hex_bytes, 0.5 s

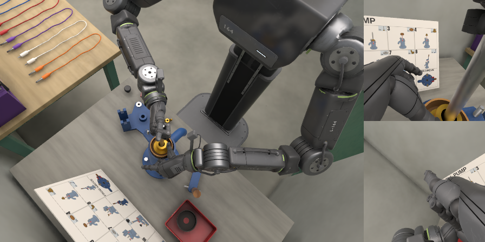R 49 588 197, 82 -2 -58, -58 -2 -82, 0, tips 46 84 66, 19 38 45, 4 38 44, -11 36 40, -24 32 46. L -14 743 184, -54 67 52, 69 -1 73, 67, tips 11 17 100, 12 -89 104, 5 -36 62, -8 -34 56, -18 -33 50. Base. Camera 962, 9 92 38, 100 -9 0

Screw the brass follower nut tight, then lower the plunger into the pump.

7FF803805800800800FFF80080080080080080080080080080080080080080080082E73E83780080080058E8127B9812800800800800800800800800800800800800800800800
